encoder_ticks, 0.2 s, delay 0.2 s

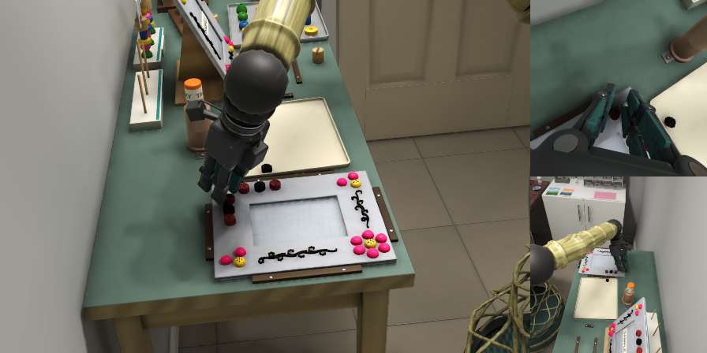R joints 119 5 70 99 95 82 -63, 698 169 864, 37 -20 -91, -47 -88 1, 22. Torso joints 423. Camera 409 1018 1510, 20 -79 -58, -98 -20 -6
3405,2110,2847,3176,3126,2979,1336,22,423

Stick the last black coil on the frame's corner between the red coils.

3444,2164,2844,3234,3167,3015,1418,22,423
